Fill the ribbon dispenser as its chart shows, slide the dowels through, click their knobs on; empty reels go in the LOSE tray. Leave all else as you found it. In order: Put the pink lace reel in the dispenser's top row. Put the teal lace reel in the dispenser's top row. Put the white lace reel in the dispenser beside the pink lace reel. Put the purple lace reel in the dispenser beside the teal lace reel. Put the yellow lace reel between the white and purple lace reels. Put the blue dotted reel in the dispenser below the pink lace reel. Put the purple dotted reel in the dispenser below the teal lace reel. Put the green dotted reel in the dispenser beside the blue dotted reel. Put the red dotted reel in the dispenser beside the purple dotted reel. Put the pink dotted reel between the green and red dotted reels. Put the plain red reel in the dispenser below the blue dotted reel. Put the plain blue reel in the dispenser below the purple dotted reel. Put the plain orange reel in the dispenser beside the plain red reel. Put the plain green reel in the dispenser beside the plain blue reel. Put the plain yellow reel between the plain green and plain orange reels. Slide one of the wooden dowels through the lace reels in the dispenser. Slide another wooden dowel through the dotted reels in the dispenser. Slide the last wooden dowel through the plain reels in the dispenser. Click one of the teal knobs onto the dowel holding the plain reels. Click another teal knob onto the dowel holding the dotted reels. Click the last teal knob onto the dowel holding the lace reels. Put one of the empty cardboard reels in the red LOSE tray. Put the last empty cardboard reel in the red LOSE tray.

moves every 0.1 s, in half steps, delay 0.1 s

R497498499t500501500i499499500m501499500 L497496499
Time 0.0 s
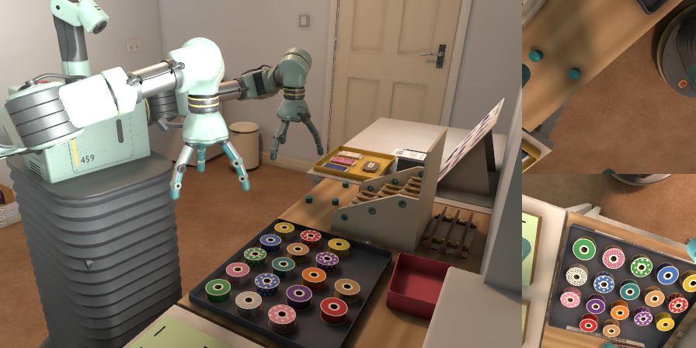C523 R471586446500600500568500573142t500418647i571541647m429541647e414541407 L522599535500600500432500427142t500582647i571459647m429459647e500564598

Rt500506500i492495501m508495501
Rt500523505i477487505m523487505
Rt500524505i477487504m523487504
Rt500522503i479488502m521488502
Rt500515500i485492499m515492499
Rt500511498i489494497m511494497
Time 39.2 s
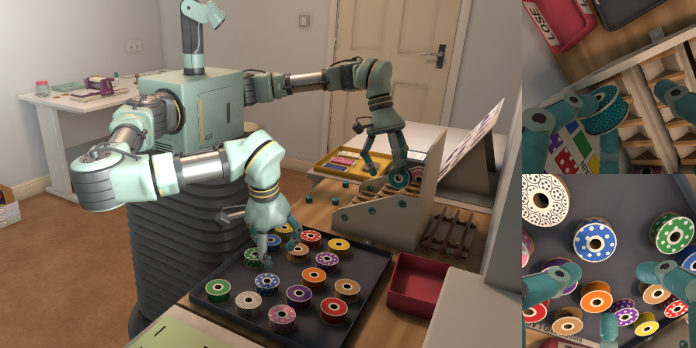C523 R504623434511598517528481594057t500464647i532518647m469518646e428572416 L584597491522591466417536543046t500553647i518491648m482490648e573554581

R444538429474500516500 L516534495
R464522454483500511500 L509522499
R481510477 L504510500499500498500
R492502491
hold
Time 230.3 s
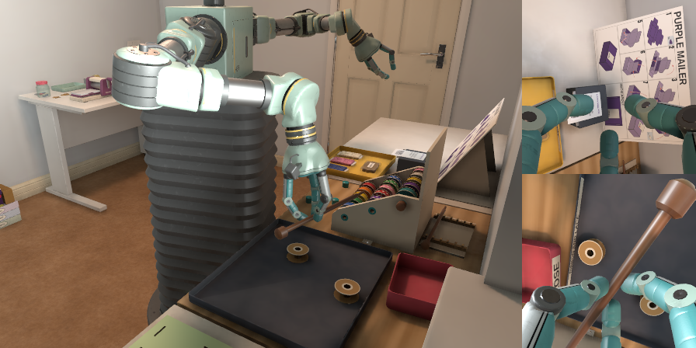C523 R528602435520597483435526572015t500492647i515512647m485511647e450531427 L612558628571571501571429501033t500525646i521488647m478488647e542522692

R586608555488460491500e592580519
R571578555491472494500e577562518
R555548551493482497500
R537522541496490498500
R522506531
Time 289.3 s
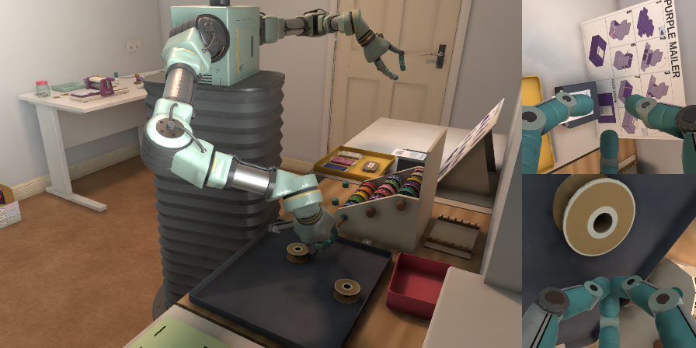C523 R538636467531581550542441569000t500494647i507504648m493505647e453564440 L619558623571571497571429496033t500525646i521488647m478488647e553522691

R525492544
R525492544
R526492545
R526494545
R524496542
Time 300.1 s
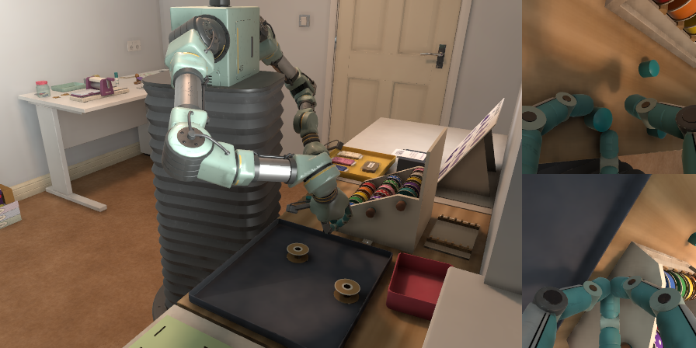C523 R548633484531581550542441569000t500494646i507505647m493505647e462569443 L552641565522571433522429433033t500525646i521488647m478488647e541583673

hold
hold
R490500487507500496500 Lt500496500i496502500m504502500
R481502474515500491500 Lt500489500i491505500m510505500
R475506466531500481500 Lt500497499i496503498m505503498
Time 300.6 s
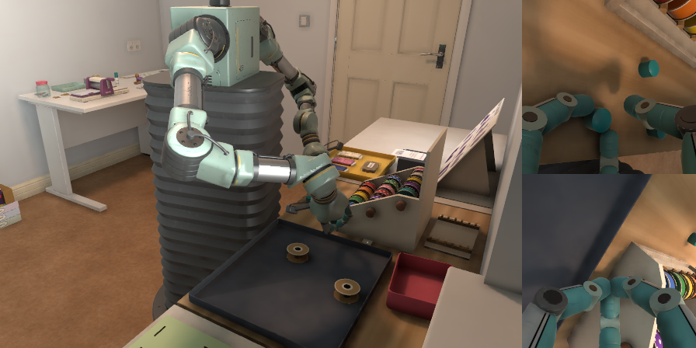C523 R548633483532580551542440568000t500494646i507505647m493505647e462569443 L552642565522571433522429433029t500522646i519489647m480489647e541583672

R479508473544500473500 L498498501t500498500i499501500m502501500
R496510498548500468500 Lt500499500i497501499m504501499
R516512526545502470500 Lt500494498i491504497m509504497
R526512543531502478500 L499496503t500490496i486507494m514507493
R526510543520500487500 L500492504t500490496i484508493m516508492
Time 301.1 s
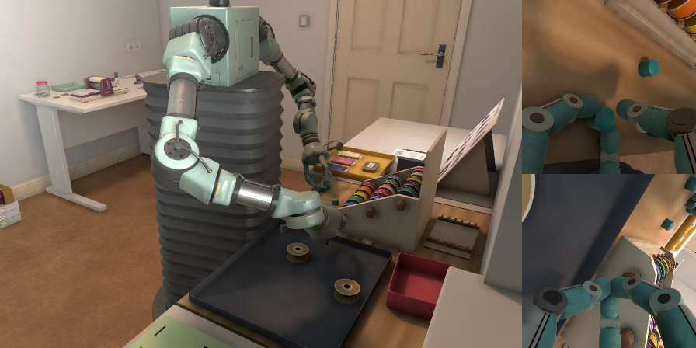C523 R547634482543556571529417548000t500494646i507505647m493505647e455575446 L552642565522571433522429433018t500515645i517492647m484492647e541583672

R517506532 L498480508t500494497
R509502518503500498500 L497466511499498503500t500497499i485505493
L504454514499492510500e508478514
L516448514500484519500m515504493
L533454512499470536500i485504493
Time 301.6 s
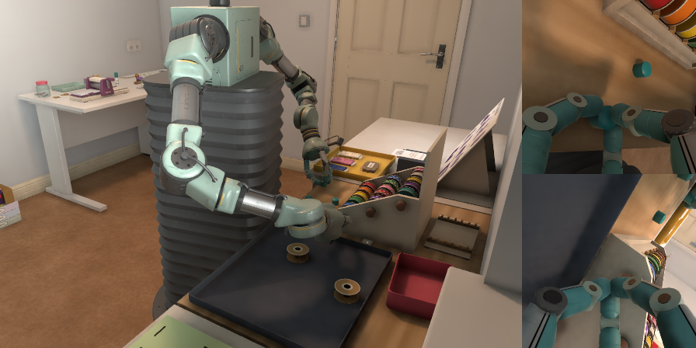C523 R550636487545550574526413542000t500494646i507505647m493505647e457581451 L552637566522571433526430434013t500510644i516495646m484495646e541581674

L550464509499456552500
L564474505499446564500m516503493
L572480502500440573500
L574482501500438575500
L575482500498436577500i484503492
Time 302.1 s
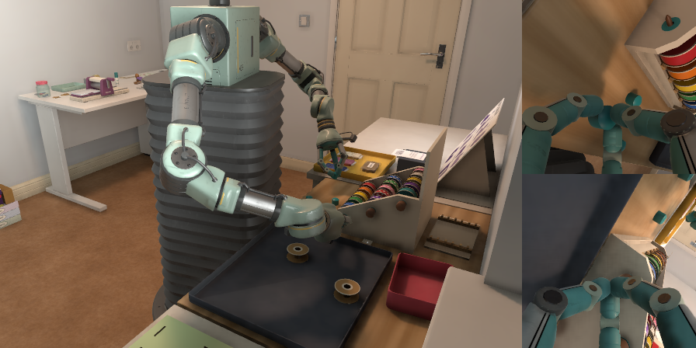C523 R550636487545550574527413542000t500494646i507505647m493505647e458581451 L563631568514578439569448449013t500510644i516495646m484495646e548575673

L574482501498436577500
L577482502500436575500
L577482502501436577500
L577484502501434577500
L574486501499434578500
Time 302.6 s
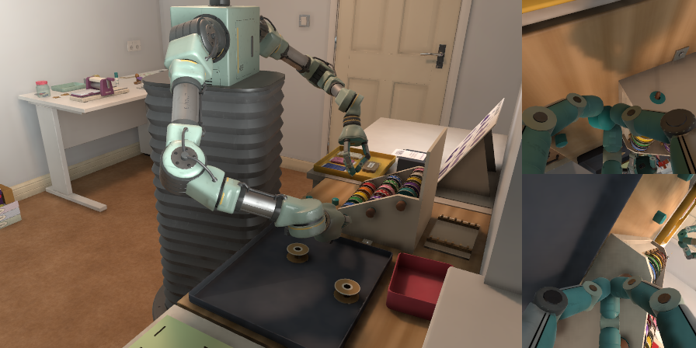C523 R550636487545550574527413542000t500494646i507505647m493505647e457581451 L578629568498581441599494488013t500510644i516495646m484495646e557567669

L571492496499434578500
L565504488497432579500i484502493
L556518477498432581500m517502493
L543530466498434577500
L528536457498440569500
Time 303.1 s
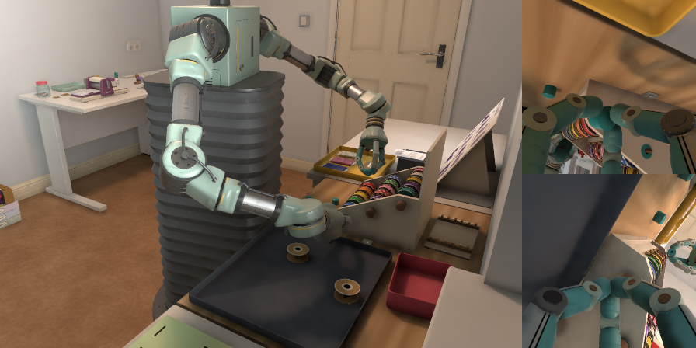C523 R550636487545550574527413542000t500494646i507505647m493505647e457581451 L590629567484576437586542528013t500510643i516494646m484495646e562566661

L508530453499454552500
L494522452499468536500
L486510459500484519500
L487504471501492509500
L489498483
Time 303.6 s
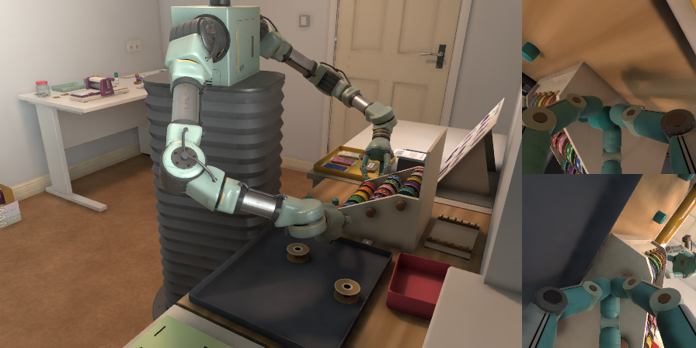C523 R550636487545550574527413542000t500494646i507505647m493505647e457581451 L593635557478568430554568550013t500510643i516494646m484494646e563571651

hold
Lt500499499
Lm517502492
hold
Li484502493
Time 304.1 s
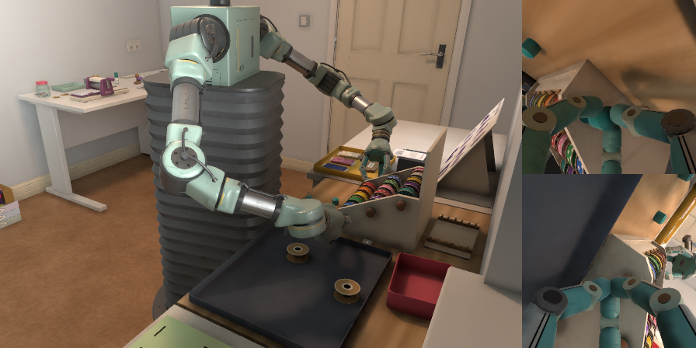C523 R550636487545550574527413542000t500494646i507505647m493505647e457581451 L592635555478568430553568551013t500510643i516494646m484494646e564571649

hold
L497498499
R499498503 L495498496
R500498504 L493498493
R501498506 L490498492t500499500
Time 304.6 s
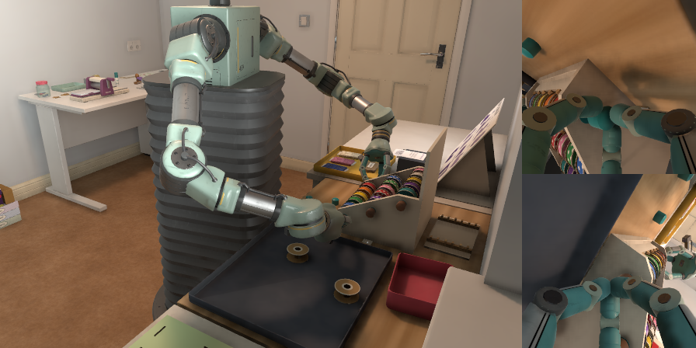C523 R550636487545550574527413542000t500494646i507505647m493505647e457581451 L592635555478568430553568551013t500510643i516494646m484494646e564571649

R503496508 L489498490
R503496508 L489500490
L491500489
R501498506 L493498493i483502492
hold
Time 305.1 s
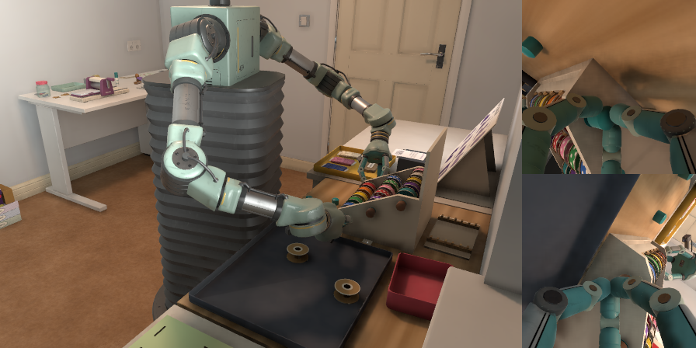C523 R550636488545550574527413543000t500494646i507505647m493505647e458581451 L590635552478568430553568551013t500510643i516494646m484494646e564572648

L496496498m517502492
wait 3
Lt499500500
hold
hold
L498496504
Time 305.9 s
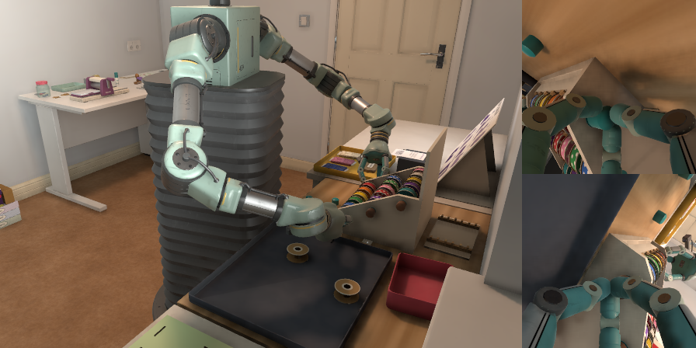C523 R551636488545550574527413542000t500494646i507505647m493505647e458581451 L590635552478568430553568551013t500510643i516494646m484494646e564572648

hold
R498496501 Lm517501492
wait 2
R501496506 L497498499t500492495i472508483m528507483
R504496510 L495498496t500481488i462515470m538514470
R508494516 L492498491t500479485i458517463m542516463
R510494520 L490498487t500482487i457517461m542517461
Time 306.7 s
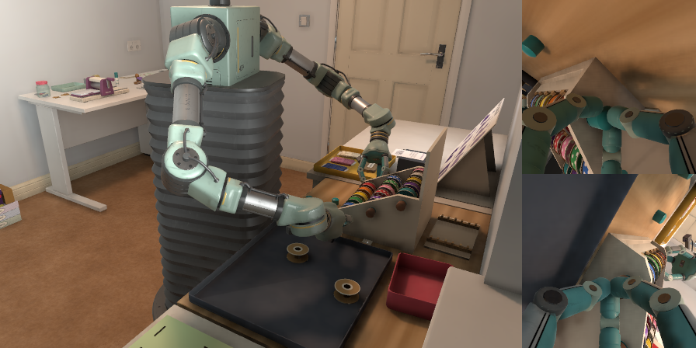C523 R551636489545550574527413542000t500494646i507505647m493505647e458581451 L590635552478568430553568551009t500506641i516494646m485495645e564572648

R512492523 L485496483t500483488i458516462m542516462
R515494528t500504498 L482496478t500484489m542515463
R517494532 L481496474m542515462
R520496537 L479498470497502502500t500482488i457515462
R519496538 L477498470t500478484i461517465m539517465
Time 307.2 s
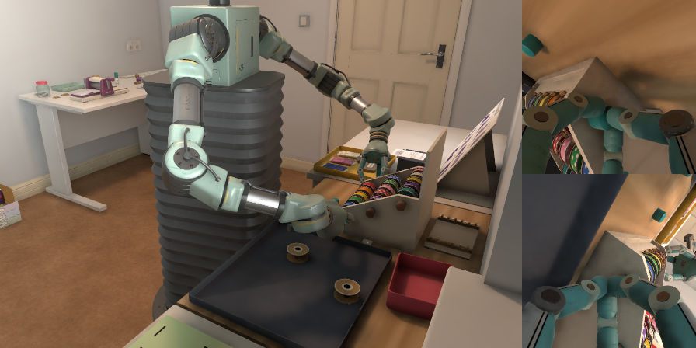C523 R552635490545551573527414543000t500491647i507500645m494501645e459581451 L589635551480569431553567552009t500507641i515496645m485497645e564572647

R520498540t500506497i495504500m504504500 L475498466
hold
Ri496506501m503506501
hold
hold
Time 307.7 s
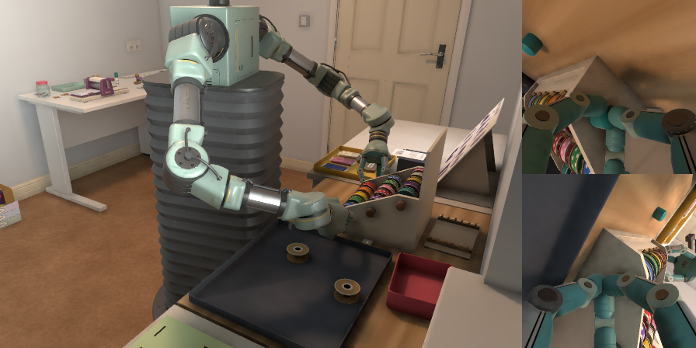C523 R553634490545552572527415544001t500488648i507496643m495498643e459581451 L589635551480570431553567552010t500508641i516498644m485499645e564572647

Rt500507496m502506502
Ri497507502
R511498533i498508502m502507502 L478498471t500481488i465513474m535513473
R507498526t500508497m501508503 L480498475t500485491i469510479m531510478
R502498518t500508497 L484500482t500487493i472508482m528509482
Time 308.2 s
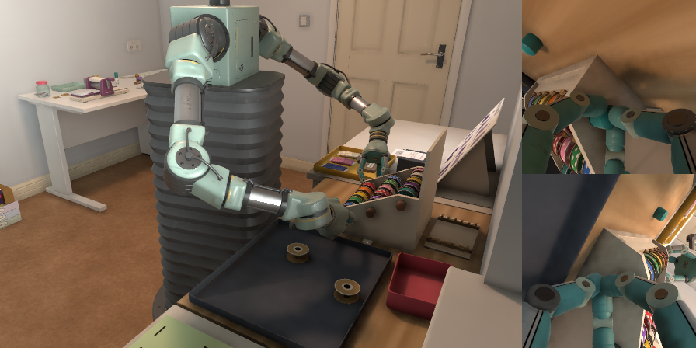C523 R553635490545552572528415544003t500487648i506495642m495496642e460581451 L589635551480570431553567552010t500509641i516499644m485499645e564572647

R496500505i498508502m501508503 L488500488t500489495i474507485m525507485
R490500495t500507497i499508502 L492500495t500490496i476506487m524506486
R484500486m500506502 L497500502t500491497i477505488m522505488
R483498480 L500500507t500492497i478505488
R482498478i498502500m501502500 L502500511t500494497i479506488m521506488
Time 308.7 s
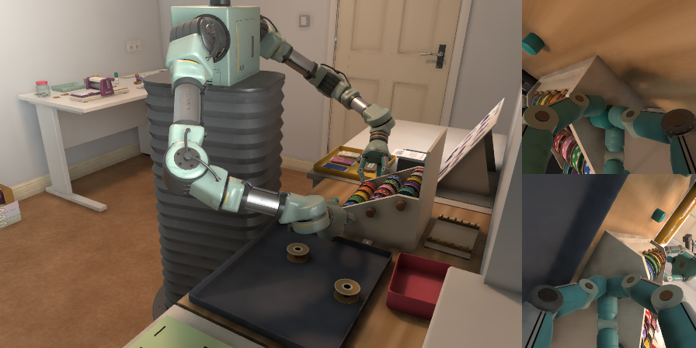C523 R552635489545550574527414543000t500491647i507503645m494503645e459581451 L589635551479568430553568551010t500508642i516497645m485497645e564572647

R486498481 L502500511i480507488m521507488
Rt500498500i503503502m496503502 Lt500496498m520507489
Rt500499501i502503502m497503502 Lm520507488
hold
Rt500501500i499500500m500500501
Rt500503500i498499500m501499500 Lm521507488
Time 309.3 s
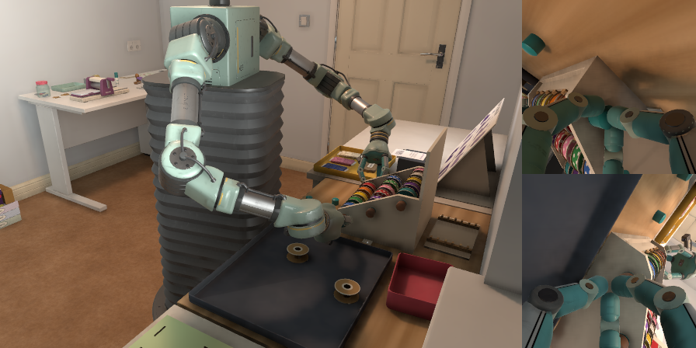C523 R550635486546550574526413542005t500490647i509506647m491507647e457581451 L589635551478568430553569550010t500507642i516496646m484497646e563572647

Rt500503500i498498500m502498500 L499498503500500500500t500497499
Rt500503500i502500500m503498500
Rm503498500
Rt500501499i498498499m501499499
Rt500503498i494496498m503497497
L498498501i480508488
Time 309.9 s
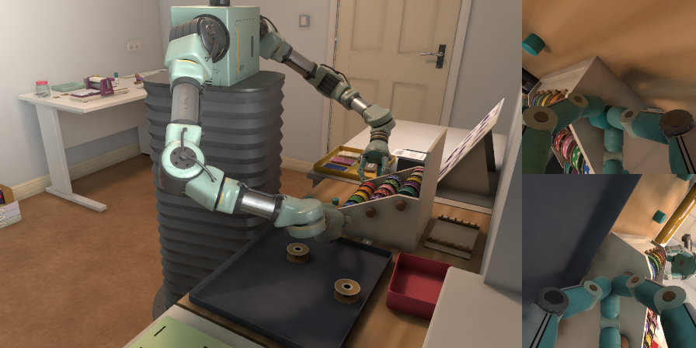C523 R550635486545550574526413542002t500493647i509506647m493505647e457581451 L589635551478568430553569550010t500507642i516496646m484497646e563573647

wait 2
Ri496498497
Lt500498499i487506493m514505493
Lt500499500i497501499m503501499
Lt500501500i501499500m499499500
Lt500503500i502499500m498499500
Lt500504500i502499499m498499499
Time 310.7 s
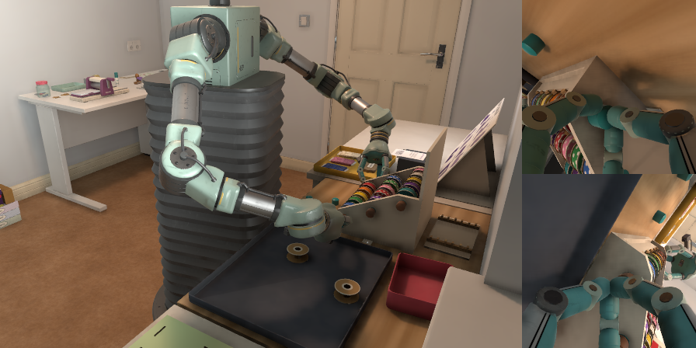C523 R550635486545550574527413542000t500493646i507505646m493505646e457581451 L589635551478568430553569550013t500507642i518495646m483495647e563572647

Lt500508501i504497499m496497499
Rm503497498 Lt500511503i504495500m495494500
Lt500511504i503495501m497494501
Lt500508503i501496501
Lt500505502
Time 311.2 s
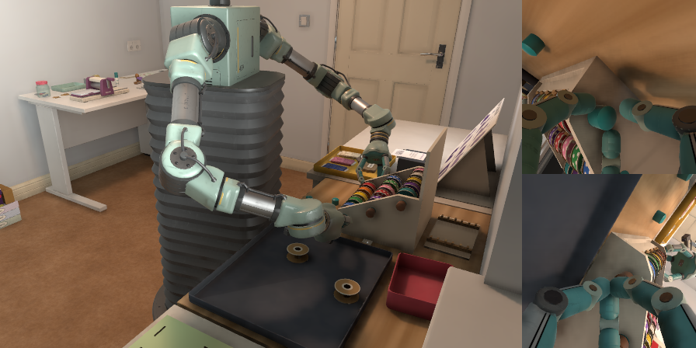C523 R550635486545550574527413542000t500493646i507505646m493505646e457581451 L589635551478568430553569550029t500519644i522490646m478490646e563573647

L499496503m500499500
L500496507i500499500m500499500
L502496511t500501500
L504490518
L505480527501502497500
Rm504497498 L504468537500506493500
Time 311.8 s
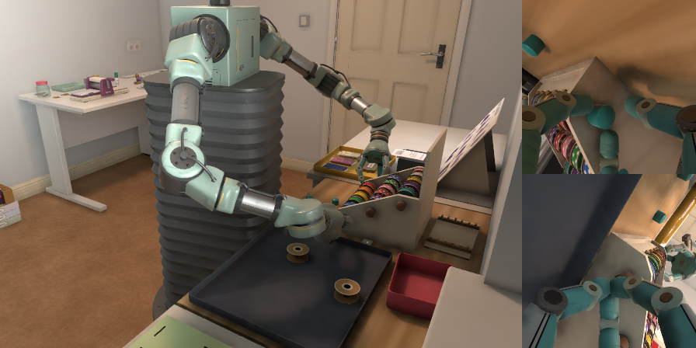C523 R550635486545550574527413542000t500493646i507505646m493505646e457581451 L590635552478568430553569550033t500525646i522488646m478488647e563572648

Ri496497498 L500460545500514481500
L485460547501530464500
L469462545500544446500
L451466539502560431500
L443472533501568422500
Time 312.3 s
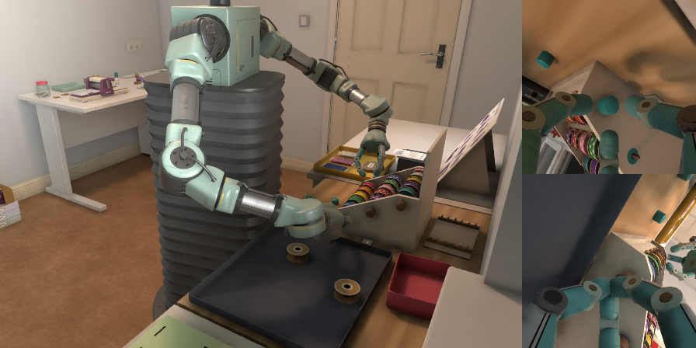C523 R550635486545550574527413542000t500493647i507504646m493504646e457581451 L589629559480571432565561545034t500525646i522488646m478488647e563568657

L437482520501570417500
L436492507501570417500
L438502491500568420500
L441510480501566422500
L441516473501566422500
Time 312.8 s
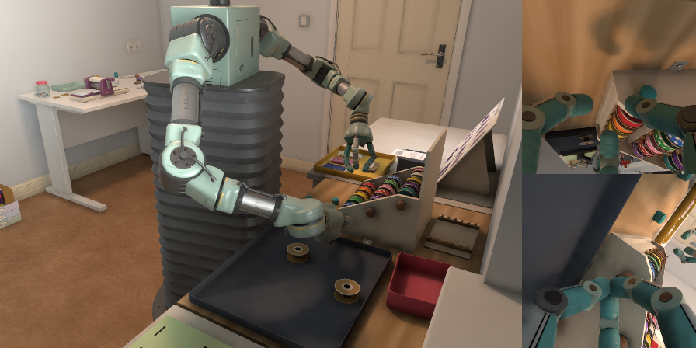C523 R550635486545550574526413542000t500493647i507504646m493504646e457581451 L578626564493580440600509501034t500525646i522488646m478488647e560567665

L442518470499566423500
L442518470499564423500
L442520470500564425500
L442520470500564425500
L443520472500562425500
